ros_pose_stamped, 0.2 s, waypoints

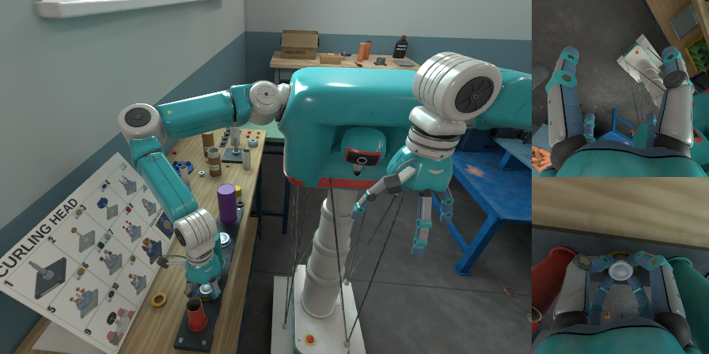R 370 -396 35, -1 -1 -100, -78 63 1, 30, tips 0 -21 123, 22 0 123, 0 23 123, -22 0 123. L 418 -22 355, 0 0 -100, 0 -100 0, 126, tips 0 73 123, 73 0 123, 0 -73 123, -73 0 123. Base. Camera 768 -230 663, -82 -4 -57, -6 100 2
right_pose: {position: {x: 0.3696, y: -0.3959, z: 0.0351}, orientation: {x: 0.431, y: -0.902, z: 0.000, w: 0.008}}
right_gripper: {position: 0.0304}
right_thumb: {thumb_x: 0.0000, thumb_y: -0.0210, thumb_z: 0.1228}
right_index: {index_x: 0.0219, index_y: 0.0000, index_z: 0.1233}
right_middle: {middle_x: 0.0000, middle_y: 0.0228, middle_z: 0.1230}
right_ring: {ring_x: -0.0219, ring_y: 0.0000, ring_z: 0.1229}
left_pose: {position: {x: 0.4178, y: -0.0223, z: 0.3554}, orientation: {x: -1.000, y: 0.000, z: 0.001, w: 0.000}}
left_gripper: {position: 0.1261}
left_thumb: {thumb_x: 0.0000, thumb_y: 0.0727, thumb_z: 0.1231}
left_index: {index_x: 0.0728, index_y: 0.0000, index_z: 0.1231}
left_middle: {middle_x: 0.0000, middle_y: -0.0728, middle_z: 0.1231}
left_ring: {ring_x: -0.0728, ring_y: 0.0000, ring_z: 0.1231}
base: {forward: 0.0000, left: 0.0000, turn_left: 0.000}

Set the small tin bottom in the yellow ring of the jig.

right_pose: {position: {x: 0.3701, y: -0.3950, z: 0.0328}, orientation: {x: 0.484, y: -0.875, z: 0.001, w: 0.008}}
right_gripper: {position: 0.0164}
right_thumb: {thumb_x: 0.0000, thumb_y: -0.0150, thumb_z: 0.1205}
right_index: {index_x: 0.0126, index_y: 0.0000, index_z: 0.1196}
right_middle: {middle_x: 0.0000, middle_y: 0.0134, middle_z: 0.1195}
right_ring: {ring_x: -0.0131, ring_y: 0.0000, ring_z: 0.1195}
left_pose: {position: {x: 0.4178, y: -0.0230, z: 0.3558}, orientation: {x: -1.000, y: 0.000, z: 0.000, w: 0.000}}
